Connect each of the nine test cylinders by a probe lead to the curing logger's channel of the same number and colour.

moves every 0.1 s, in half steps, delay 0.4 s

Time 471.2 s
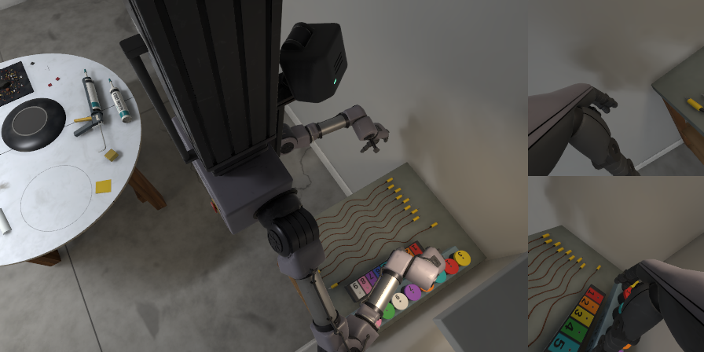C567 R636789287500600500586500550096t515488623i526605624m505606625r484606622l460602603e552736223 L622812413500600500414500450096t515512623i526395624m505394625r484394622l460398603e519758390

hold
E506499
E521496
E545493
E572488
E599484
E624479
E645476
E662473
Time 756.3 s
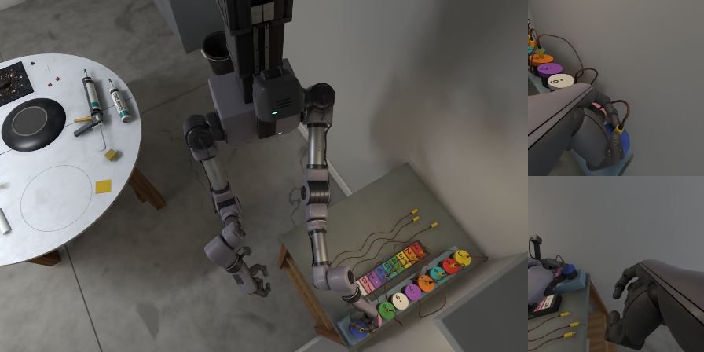C567 R506791271570570514508512401009t516530608i522563610m505543574r489540566l473538560e465815345 L587810231489565425401487503000t514464609i522444610m505455563r488457556l472460551e550782347

L499520504
L499518504
hold
hold
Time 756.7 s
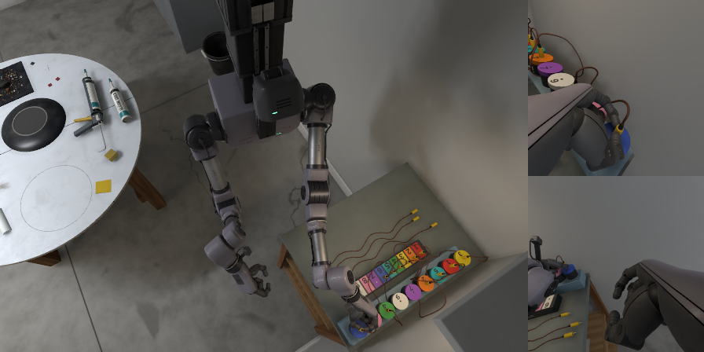C567 R506791271570570514508512401009t516530608i522563610m505543574r489540566l473538560e465815345 L587811231489565425401487503000t514464609i522444610m505455563r488457556l472460551e550783348

hold
L499516502
L499514502
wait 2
L499506502t506474483i498523482m500500501l500500501
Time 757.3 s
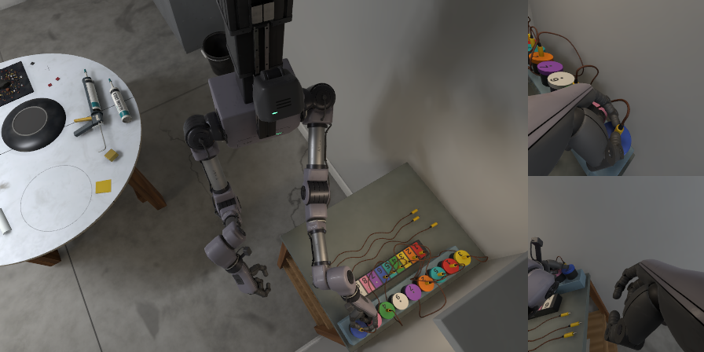C567 R506791271570570514508512401009t516530608i522563610m505543574r489540566l473538560e465815345 L587811231489565425401487504000t514464609i522444610m505455563r488457556l472460551e550783348

L502500501t504486492i499512491m500501505r500502504l500501504
L502498501t502500498i500498498m500502508r500501505l501503506
L501496503t502506499i501492499m500500507r500503508l500501505
L503488516t502507499i501491500m500500506r500502507l500501505
L505476529m500500505r500501505
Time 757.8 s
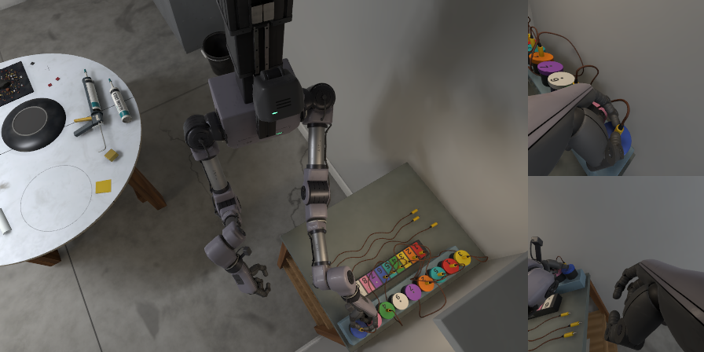C567 R506791272570570514508512401009t516530608i522563610m505543574r489540566l473538560e466815345 L587811231489566426401487503000t514465609i522445610m505456565r488458558l472461553e550782347

L505458542t500502501i500498501
L504440546
L504432539
L503438528t500499500
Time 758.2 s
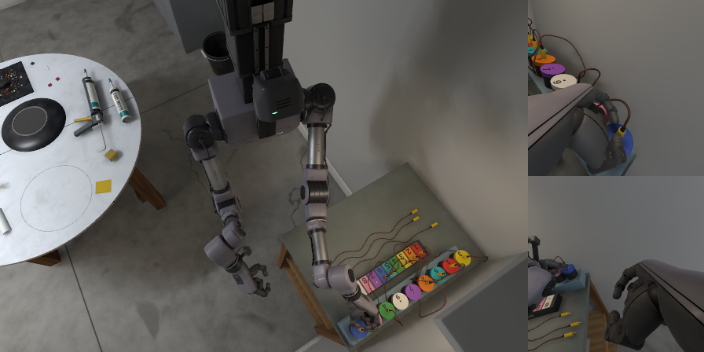C567 R506791272570570514508512401009t516530608i522563610m505543574r489540566l473538560e466815345 L588809234489566426401487503009t516471608i522436609m505457573r489460565l473462558e549786349

L503458516
hold
L500498500
hold
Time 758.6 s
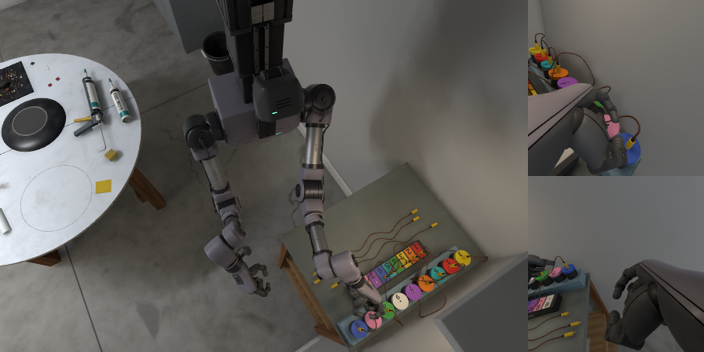C567 R506791272570570514508512401009t516530608i522563610m505543574r489540566l473538560e465815345 L588795243489566425401487503009t516470609i522437610m505457574r489460566l473462559e546791352

hold
hold
B497502503
B489508510
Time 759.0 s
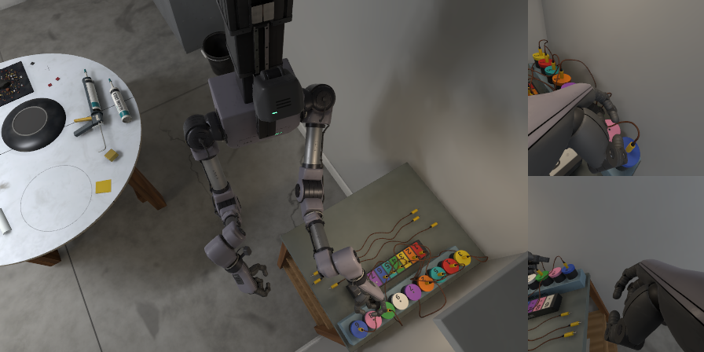C567 R506791272570570514508512401009t516530608i522563610m505543574r489540566l473538560e465815345 L588794243489566426401487503008t516470609i522437610m505457574r489460566l473462559e545790352

B477516520
B465524530
B456530538
B451533543
B449534545
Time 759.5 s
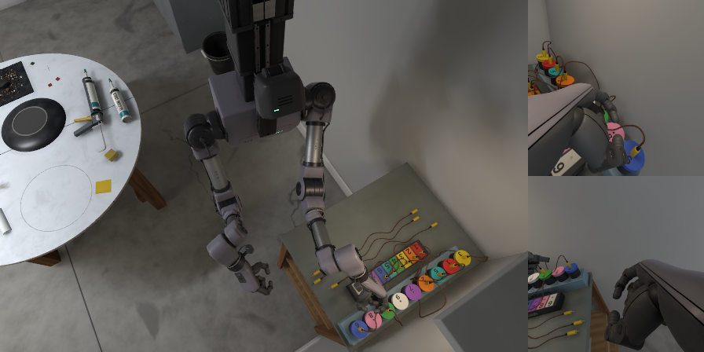C567 R511791276569570516511512401009t516530608i522563610m505543574r489540566l473538560e469815349 L595794251491566425401487501008t516470609i522437610m505457574r489460566l473462559e549790359

B453532541
B459528536
B467522529
B477515521
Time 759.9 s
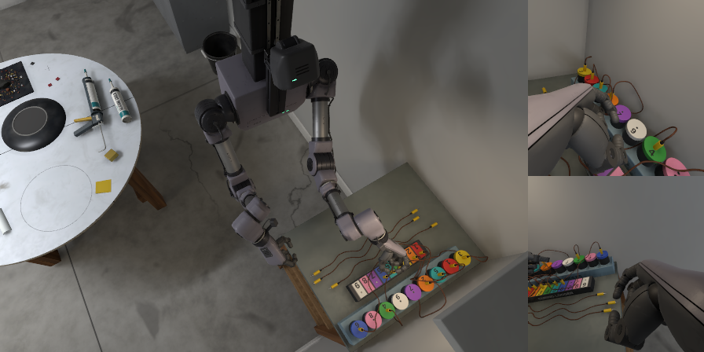C567 R534792304567570525523512403009t516530608i522563610m505543574r489540566l473538560e484815370 L621794288500566425402487489008t516470609i522437610m505457574r489460566l473462559e561790389

B490507509
hold
hold
hold
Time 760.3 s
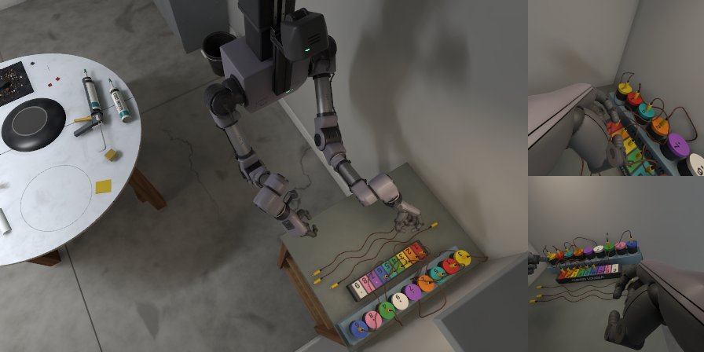C567 R549792325564570530531512406009t516530608i522563610m505543574r489540566l473538560e492815386 L636794318507566425403487480008t516470609i522437610m505457574r489460566l473462559e568790412

hold
hold
hold
hold
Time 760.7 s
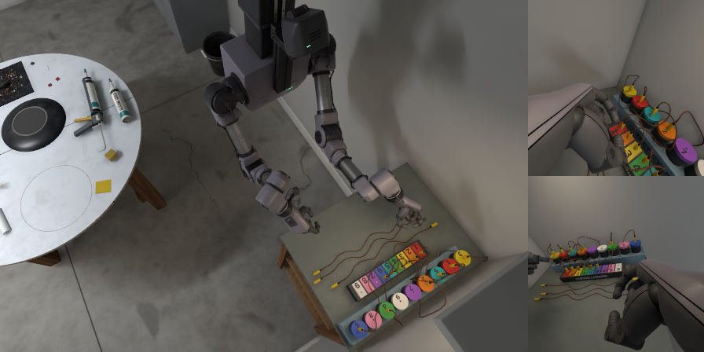C567 R549791325564570530531512406009t516530608i522563610m505543574r489540566l473538560e492815386 L636794317507566425403487480008t516470609i522437610m505457574r489460566l473462559e568790413

hold
R504510490495500508500t500496500i501504500 L506510506510506495500t499504500i500497500
R506518480491498518500t500493500i501507500 L511522512520514487500t500507500i501494500
R509524475488498523500t500490500i501510500 L516528515527518484500t500510500i501490500
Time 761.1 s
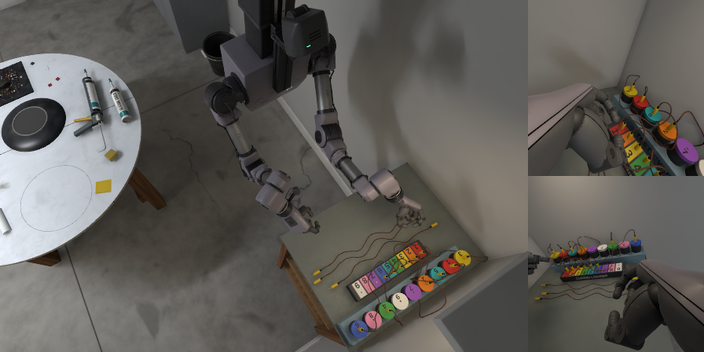C567 R549791325564570530531512406009t516530608i522563610m505543574r489540566l473538560e492815386 L636794317507566425403487480008t516470609i522437610m505457574r489460566l473462559e568790413

R508526472486498526500t500489501i501511500 L516530515530518483500t500511500i501489500
R509528475487498528500t500489504i501511504 L515530517530518483500t500512504i501489504
R509526475487498528500t500488509i501511509 L515528517528520482500t500511508i501489508
R507526474486498526500t500490512i501511513 L515528517528520485500t500512512i501491511
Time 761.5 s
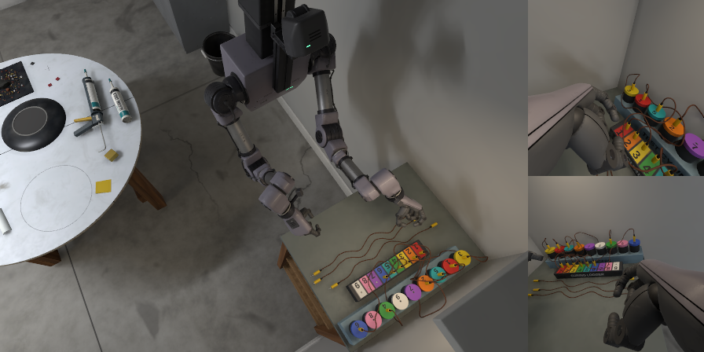C567 R550795321556578527531510406018t516523608i523570610m505543574r489540566l473538560e497813386 L638798320506574433401496487017t516476609i523431610m505457574r489460566l473462559e570791414

R508526472486498526500 L516530520528520485500i500495508
R508528472485498528500i500503504 L516528520530520483500i500496505
R510528473485498528500t500498502 L516528520530520483500
R509528475486498526500 L516526520528520485500
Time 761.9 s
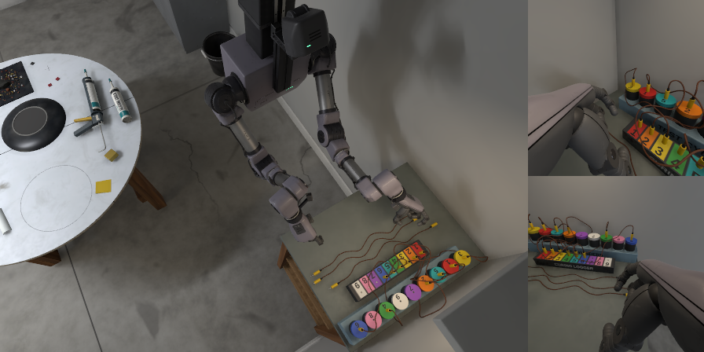C567 R551801316539590520531507405039t515509617i524585619m505543574r489540566l473538560e505809387 L641805324508586449401510501038t515490616i524416618m505457574r489460566l473462559e572792415

R509526475486498526500 L518526521528520485500
R509526475486498526500 L518524521528520485500
R509526475486498526500 L518524521530520486500
R509528475486498526500 L517524522530520486500
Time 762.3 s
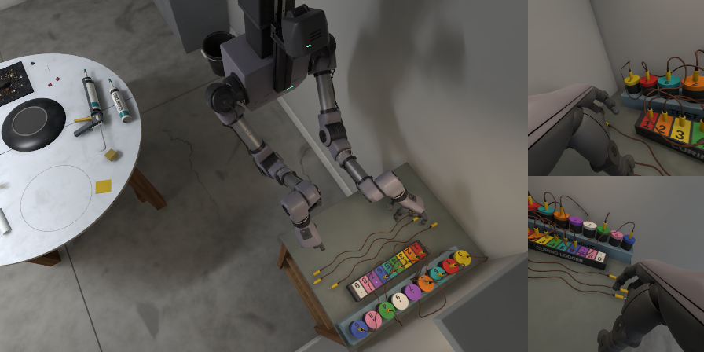C567 R552808309517598509532503405045t515506622i524587623m505543574r489540566l473538560e510806388 L646812330513594470405520522045t515495621i524412623m505457574r489460566l473462559e574794416

R509526475487498525500 L517522522529520488500
R509528475486498526500 L518524523530520486500
R509528475486498526500 L518522523530520486500
R509528475486496526500 L517524525531520489500
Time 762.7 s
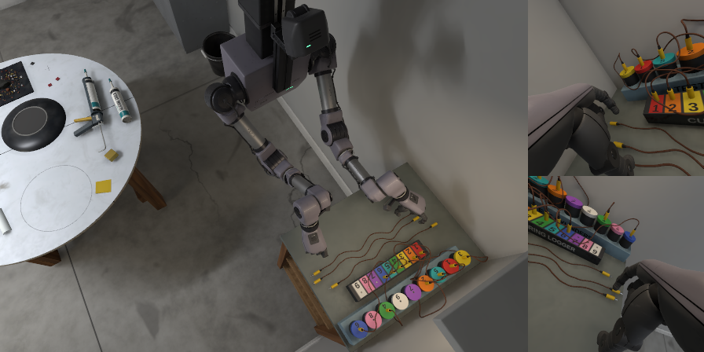C567 R553813303501600501533501406045t515505622i524587623m505543574r489540566l473538560e514804389 L649816334519597486411523538045t515495621i524412623m505457574r489460566l473462559e576795417

R507528474486496526500 L517522525531520489500
R509526475486498526500 L518522523529520488500
R508526476486498526500 L518520523529520488500
R508528476486498526500 L519522526531522489500
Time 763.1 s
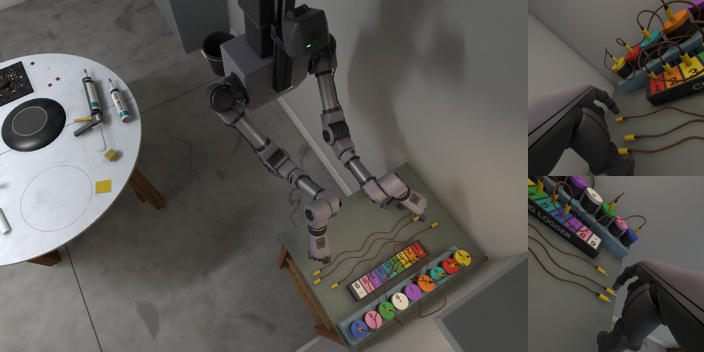C567 R554819298481598491535498406045t515505622i524587623m505543574r489540566l473538560e517801389 L653821340528596504420521556045t515495621i524412623m505457574r489460566l473462559e578796419

R507526478487496525500 L518518523530520490500
R506522480489496521500 L516516520525518490500
R503518483490498515500 L513512517521514492500
R501508491495500508500 L505508510512508496500
